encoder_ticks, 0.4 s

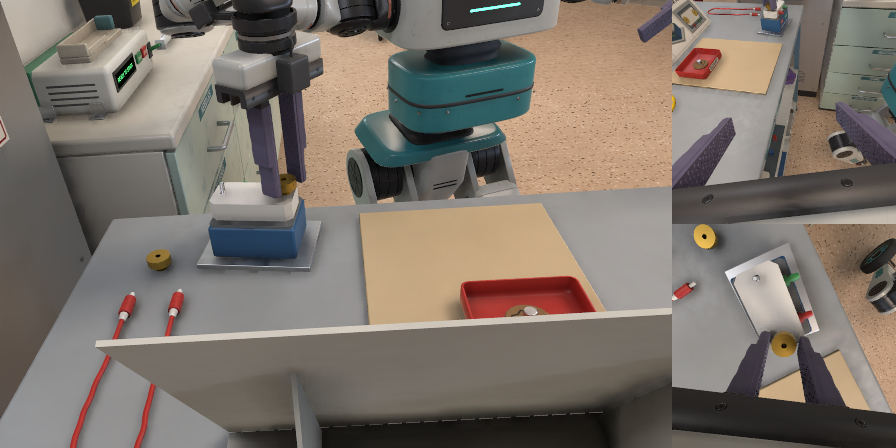R joints 120 71 -101 87 -81 108 163, 434 -466 105, 0 0 -100, -55 83 0, 36. L joints 74 48 -44 94 124 -87 141, 451 110 188, -9 -82 -56, -100 4 9, 128. Torso joints 239. Camera 1065 -589 449, -80 24 -55, 32 95 -6
3412,2858,898,3041,1124,3272,3903,36,2895,2595,1542,3113,3464,1059,3657,128,239

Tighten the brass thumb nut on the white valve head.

3413,2858,897,3037,1125,3272,3388,36,2894,2595,1542,3113,3464,1059,3656,128,239
